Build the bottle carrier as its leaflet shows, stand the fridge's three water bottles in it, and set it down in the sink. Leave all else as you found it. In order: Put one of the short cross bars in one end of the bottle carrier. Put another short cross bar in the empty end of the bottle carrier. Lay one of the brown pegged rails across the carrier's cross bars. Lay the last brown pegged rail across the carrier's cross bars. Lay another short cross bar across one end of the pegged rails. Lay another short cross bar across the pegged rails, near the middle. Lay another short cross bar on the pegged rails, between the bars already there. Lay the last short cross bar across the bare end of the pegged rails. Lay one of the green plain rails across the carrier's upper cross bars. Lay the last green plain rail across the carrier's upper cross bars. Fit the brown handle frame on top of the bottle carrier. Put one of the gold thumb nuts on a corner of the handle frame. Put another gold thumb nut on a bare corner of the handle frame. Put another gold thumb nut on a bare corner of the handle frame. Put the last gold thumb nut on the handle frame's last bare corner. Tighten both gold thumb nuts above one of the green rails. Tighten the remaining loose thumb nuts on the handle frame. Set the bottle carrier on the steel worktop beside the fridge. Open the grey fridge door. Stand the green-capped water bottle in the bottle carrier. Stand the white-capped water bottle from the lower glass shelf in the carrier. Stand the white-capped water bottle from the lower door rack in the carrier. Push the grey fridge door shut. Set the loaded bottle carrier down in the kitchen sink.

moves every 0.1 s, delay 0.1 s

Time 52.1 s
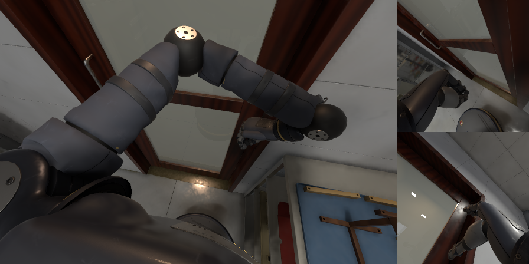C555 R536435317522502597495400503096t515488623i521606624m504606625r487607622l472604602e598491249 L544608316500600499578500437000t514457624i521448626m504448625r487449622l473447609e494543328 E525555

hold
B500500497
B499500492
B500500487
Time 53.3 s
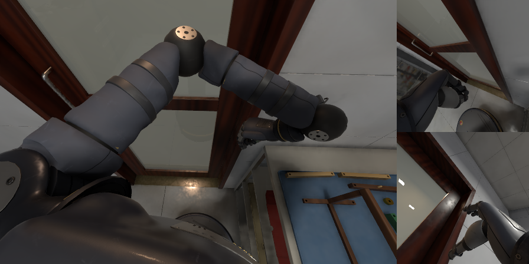C555 R536434317523502597495400503096t515488623i521606624m504606625r487607622l472604602e598491252 L545608316500600499578500437000t514457624i521448626m504448625r487449622l473447609e493543330 E525555

B500500443
B500500439
B500500436
R500500499 B500500433
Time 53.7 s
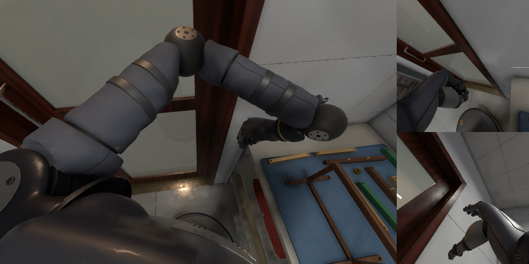C555 R537434317523502597495400503096t515488623i521606624m504606625r487607622l472604602e598491253 L545608316500600499578500437000t514457624i521448626m504448625r487449622l473447609e492543330 E525555

B500500429
B500500426
B500500423
L501500499 B500500421
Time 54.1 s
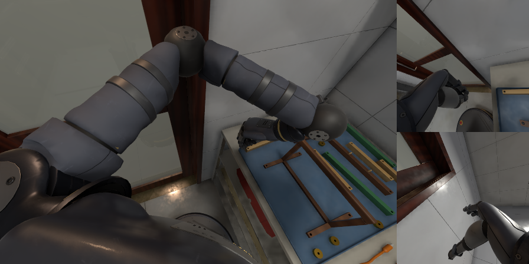C555 R537435317523502597495400503096t515488623i521606624m504606625r487607622l472604602e598491253 L545608316500600499578500437000t514457624i521448626m504448625r487449622l473447609e492543330 E525555

B500500419
B500500417
B500500414
B500500413
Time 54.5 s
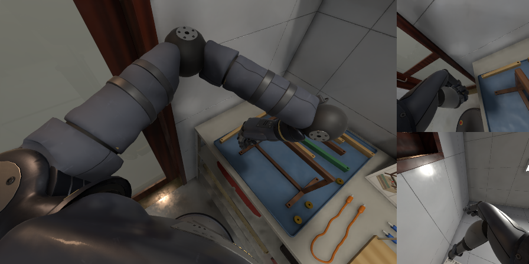C555 R537434317523502597495400503096t515488623i521606624m504606625r487607622l472604602e598491254 L545608316500600499578500437000t514457624i521448626m504448625r487449622l473447609e492543330 E525555

B500500412
B500500412
B500500411
B500500411
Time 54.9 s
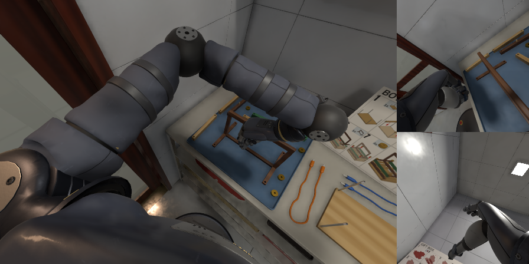C555 R537434317522502597495400503096t515488623i521606624m504606625r487607622l472604602e598491254 L545608316500600499578500437000t514457624i521448626m504448625r487449622l473447609e491543330 E525555

B500500411
B500500412
B500500413
B500500414
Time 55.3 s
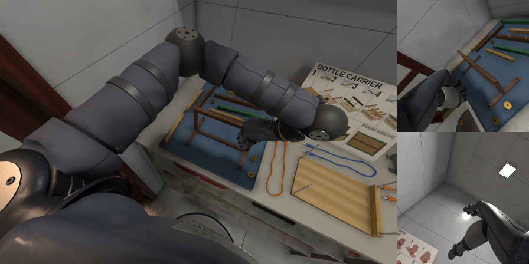C555 R537434317522502597495400503096t515488623i521606624m504606625r487607622l472604602e598491254 L545608316500600499578500437000t514457624i521448626m504448625r487449622l473447609e491543330 E525555

B500500415
B500500417
B500500419
B500500422
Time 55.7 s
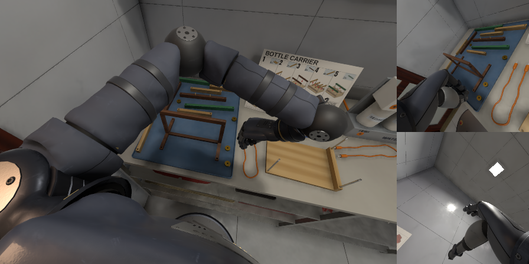C555 R537434317522502597495400503096t515488623i521606624m504606625r487607622l472604602e598491253 L545608316500600499578500437000t514457624i521448626m504448625r487449622l473447609e492543330 E525555

B500500425
B500500428
B500500431
B500500434
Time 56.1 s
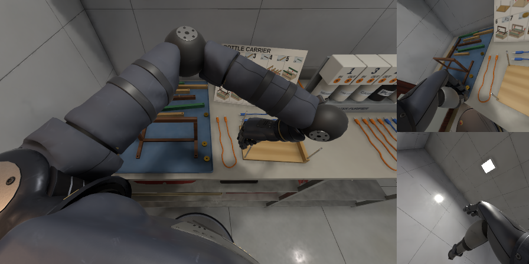C555 R537434317522502597495400503096t515488623i521606624m504606625r487607622l472604602e598491253 L545608316500600499578500437000t514457624i521448626m504448625r487449622l473447609e492543330 E525555

B500500438
L499500500 B500500442
B500500446
B500500450
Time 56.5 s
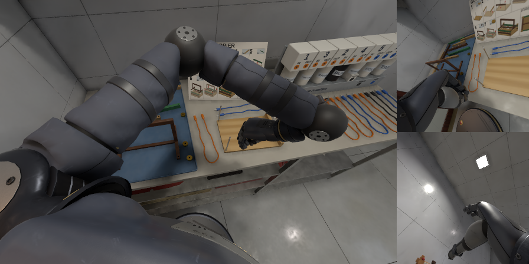C555 R537434317522502597495400503096t515488623i521606624m504606625r487607622l472604602e598491253 L545608316500600499578500437000t514457624i521448626m504448625r487449622l473447609e493543330 E525555

B500500455
R499500500 B500500460
B500500464
B500500469
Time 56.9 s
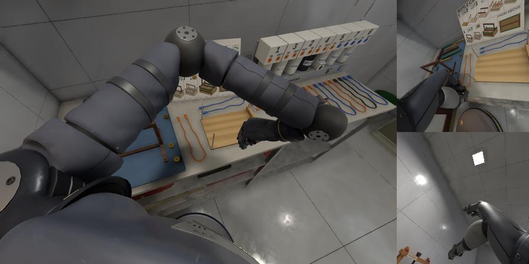C555 R537434317522502597495400503096t515488623i521606624m504606625r487607622l472604602e599491252 L545608316500600499578500437000t514457624i521448626m504448625r487449622l473447609e493543330 E525555

L499499500 B500500474
B500500480
L499500501 B500500485
R498500501 L499500501 B500500490
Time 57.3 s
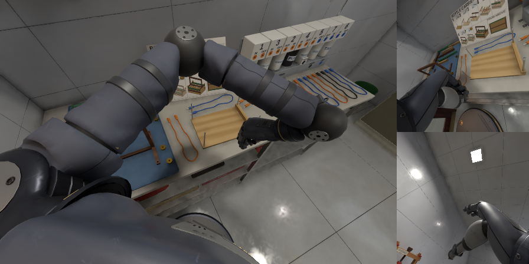C555 R537434317522502597495400503096t515488623i521606624m504606625r487607622l472604602e599491251 L545608316500600499578500437000t514457624i521448626m504448625r487449622l473447609e494543330 E525555

B500500495
hold
hold
L493502505500501500500t501497499i500502499r500499500l500499500e493492503
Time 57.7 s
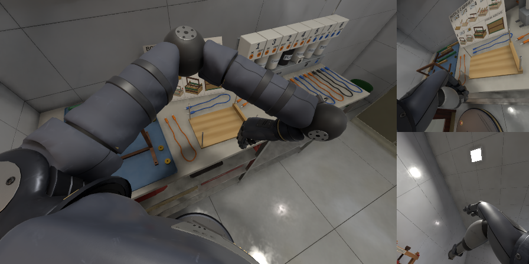C555 R536434317523502597495400503096t515488623i521606624m504606625r487607622l472604602e599491251 L545608316500600499578500437000t514457624i521448626m504448625r487449622l473447609e495543330 E525555

L484504511500502500500t500503500i500495501m500495501r500494500l499494501e487483505
L470507522500503500500t500513500i501488500m500488501r500487500l498488501e477471507
L458510530500504500500t500517500i501485500m500488500r500489500l500486500e465467510
L451512535500505500500i500487499m500489499r500491500e455480514
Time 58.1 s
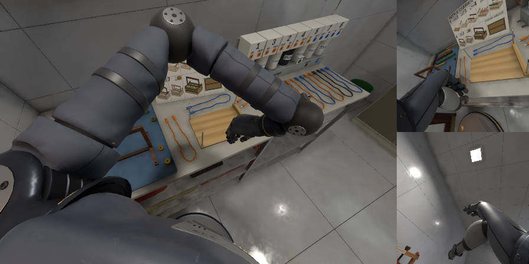C555 R536435317523502597495400503096t515488623i521606624m504606625r487607622l472604602e599491251 L536611322500600500576500434009t514465624i522440626m504440626r487440622l472438610e489536332 E525555

L449512536500505500500i499494499m500494500r500493500l501493499e449492515
L449513536500505500500
L450512536500505500500t501500500e444506511
L450513536500505501500
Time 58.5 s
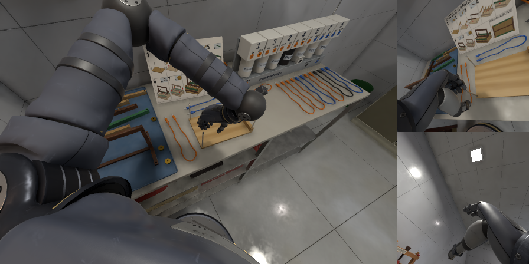C555 R536434317522502597495400503096t515488623i521606624m504606625r487607622l472604602e599491251 L514616337501600499570499429027t514474624i521432625m504432625r487432622l473429609e468530338 E525555

L450513536500505501500
L450513534501506500500e440511499
L448513532501506500500e434522495
L445514528500505500500e431524488
